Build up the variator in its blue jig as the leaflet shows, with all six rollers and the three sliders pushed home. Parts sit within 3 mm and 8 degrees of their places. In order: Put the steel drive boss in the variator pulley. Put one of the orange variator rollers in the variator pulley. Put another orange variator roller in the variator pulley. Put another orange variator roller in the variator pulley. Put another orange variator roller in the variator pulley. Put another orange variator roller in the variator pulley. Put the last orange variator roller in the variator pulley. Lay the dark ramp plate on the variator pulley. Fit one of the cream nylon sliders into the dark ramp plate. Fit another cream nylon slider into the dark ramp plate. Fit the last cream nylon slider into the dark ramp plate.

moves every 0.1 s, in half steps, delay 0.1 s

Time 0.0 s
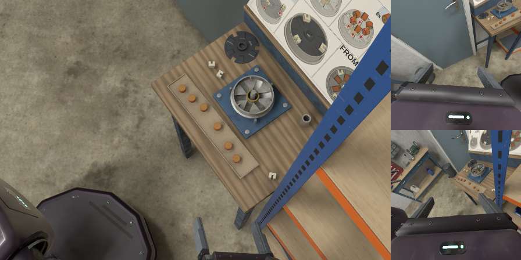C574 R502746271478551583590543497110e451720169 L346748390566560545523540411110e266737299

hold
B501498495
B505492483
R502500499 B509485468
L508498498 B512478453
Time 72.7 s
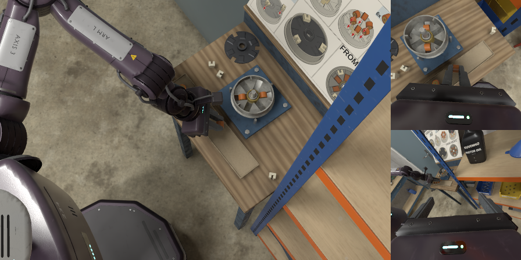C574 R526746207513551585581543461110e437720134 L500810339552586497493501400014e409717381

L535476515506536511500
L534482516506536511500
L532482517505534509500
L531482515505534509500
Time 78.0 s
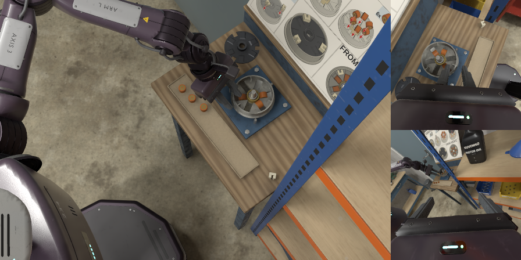C574 R526746207513551585581543461110e437719134 L508804352548584473444505417029e404718382

L445516503484474479500
L447514504485474481500
L453514505488476482500
L461514503489480483500
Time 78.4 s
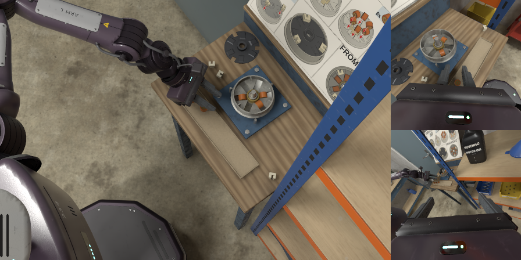C574 R526746207513551585582543461110e437719134 L496807353565572477464503407029e383726383

L473518501492488489500
L485524501497494495500
L494516501499496498500
L497504499
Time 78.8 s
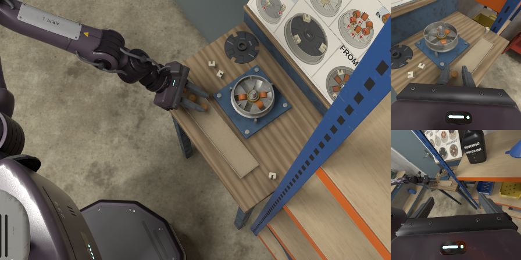C574 R526746207514551585581543461110e437719134 L490811353574565480474500403029e374729381

hold
hold
hold
hold
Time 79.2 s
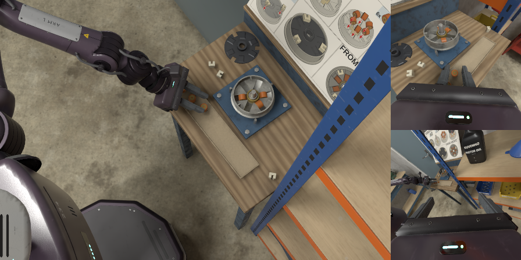C574 R526746207514551585581543461110e437719134 L490812353574564481475500403029e374729381

hold
hold
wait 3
L500512500
L500526500
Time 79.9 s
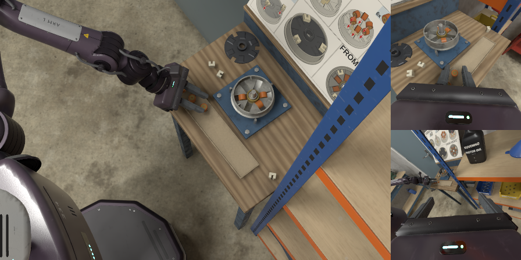C574 R526746207514551585581543461110e437719134 L490812353574564481475500403029e374729381

L498526501
L498518501499502498500
L496516500
L497512499500500500480
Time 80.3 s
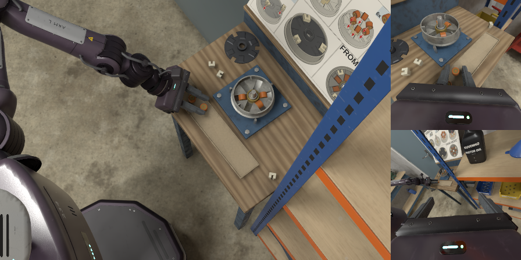C574 R526746207514551585581543461110e437719134 L490817353574564480474500403029e377730382

L497508499
hold
hold
hold
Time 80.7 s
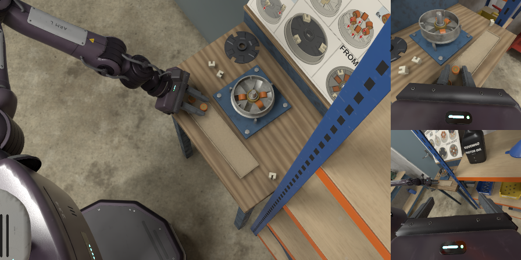C574 R526746207514551585581543461110e437719134 L490819353574564480474500403022e378731382

hold
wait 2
L499484498
L500470496
L501464493498498501500
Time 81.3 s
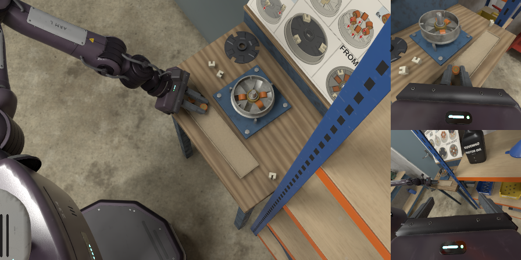C574 R526746207514551585581543461110e437719134 L490818353574564480474500403019e377731382

L501464490490492503500
L501478490462470514500
L499494494436448526500
L497500495425438530500
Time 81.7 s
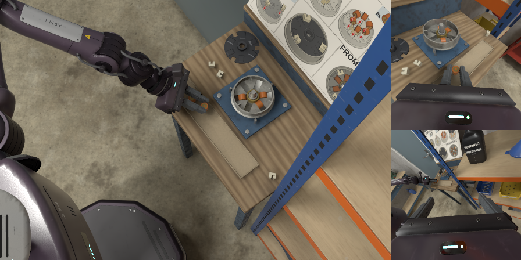C574 R526746207514551585581543461110e437719134 L491811351573565479485486402019e375729381

L497500495424434532500
L497500495423434535500
L497500495426434536500
L496500493429432537500
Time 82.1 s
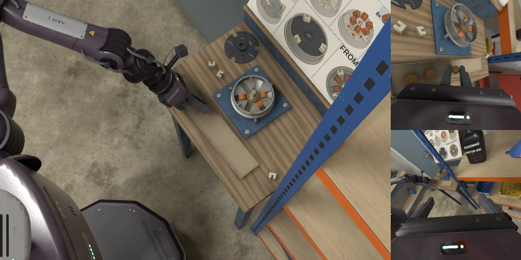C574 R526746207514551585581543461110e437719134 L491811350568569475538438432019e377730382

L497500495430430538500
L497500495431428540500
L497502495431428540500e518496504
L497500495433428541500
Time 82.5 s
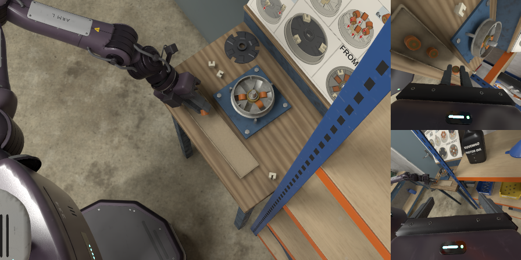C574 R526746207514551585581543461110e437719134 L490812349562573471577436501019e379730382

L497498495436428542500
L496500493437426543500
L497502495443430542500
L496516497463456527500
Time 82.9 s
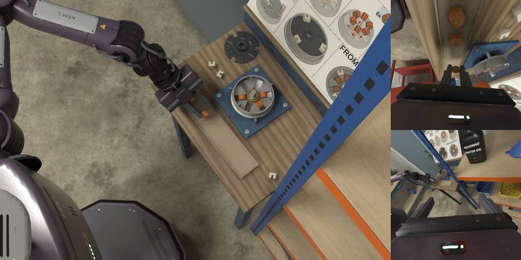C574 R526746207514551585581543461110e437719134 L490812348556576466570479568019e382730383

L498530501485482510500
L498528501
L496522502
L497518499
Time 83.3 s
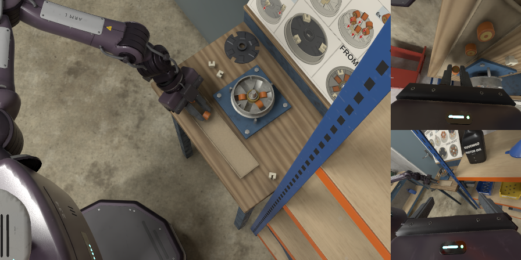C574 R526746207514551585581543461110e437719134 L490817347553577465556500583019e385732383

L497514499500498500510
L498506501500498500507
hold
hold
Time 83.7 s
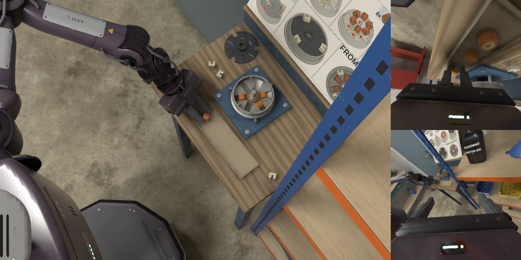C574 R526746207514551585581543461110e437719134 L490820347554577465555500584019e386733383

hold
L497500499
L497498499
L499486498503498501500
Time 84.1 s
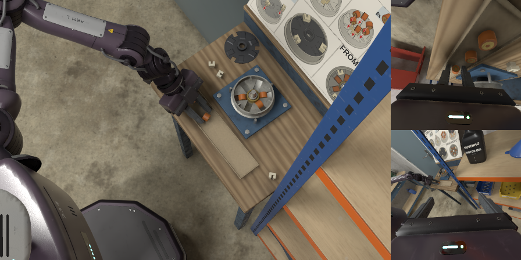C574 R526746207514551585581543461110e437719134 L490820347554577465555500584026e386733383

L501474497508496502500
L501476497515494506500
L503482496519490506500
L503486494519490506500e524486503
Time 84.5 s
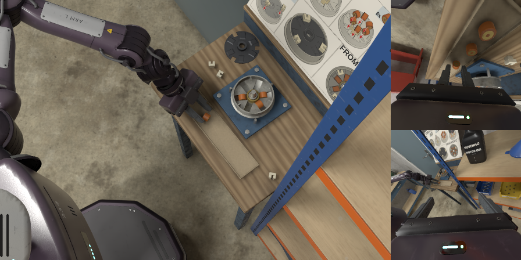C574 R526746207514551585581543461110e437719134 L490816347553580471552496585026e386732383

L502488495519498506500
L499494498534526500500
L498500501551556493500
L498500501558570493500
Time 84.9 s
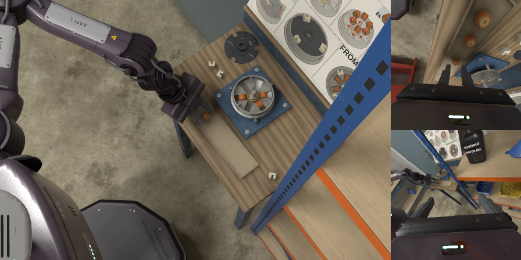C574 R526746207514551585581543461110e437720134 L491814346550585485556481580026e391730383

L497500499557572496500
L500500500556574499500
L500500500556574502500e538480499
L498500501557574503500
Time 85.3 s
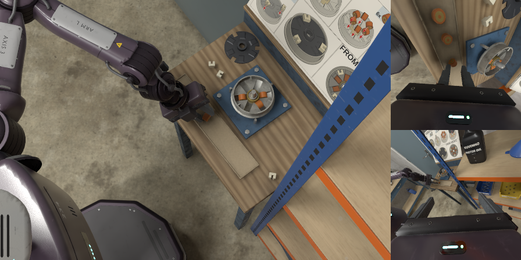C574 R526746207514551585581543461110e437720134 L491815346548588497586455524026e396728383

L498500501556574506500
L497500499553576510500
L498498501551568511500e547476490
L496498502541536512500
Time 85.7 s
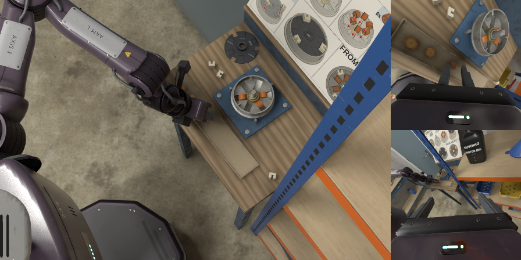C574 R526746207514551585581543461110e437719134 L492815346544589508581463455026e405724382

L498494501532502512500
L498492501528486510500
L498490501527484508500
L498492501523488508500
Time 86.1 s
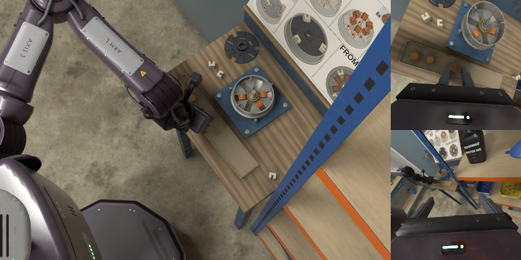C574 R526746207514551585581543461110e437719134 L491814346538589524577484438026e420719377

L498492501517490507500e565484460
L496494500514492504500e552476462
L496496502508494502500
hold
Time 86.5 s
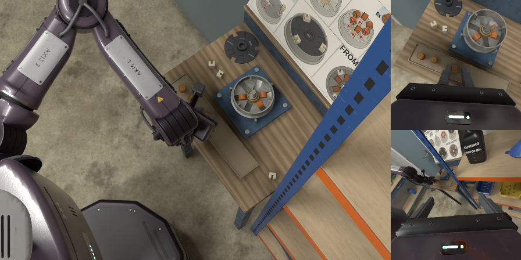C574 R526746207513551585581543461110e437719134 L492812346531585542583498444026e434716369

hold
L496500500502500499500
hold
hold
